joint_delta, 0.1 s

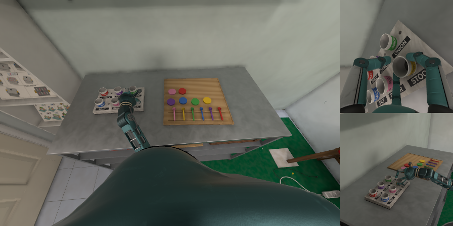R joints -23 12 108 -42 -36 -145, 625 132 72, 77 -1 -63, -63 -1 -77, 44, tips 0 -22 148, 30 17 152, -30 17 152. Torso joints 575. Base. Camera 98 -15 639, 53 -11 -84, -21 -98 0

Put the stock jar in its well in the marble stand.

R500500500500500500497t500487503i498499498m502499498 B500500500
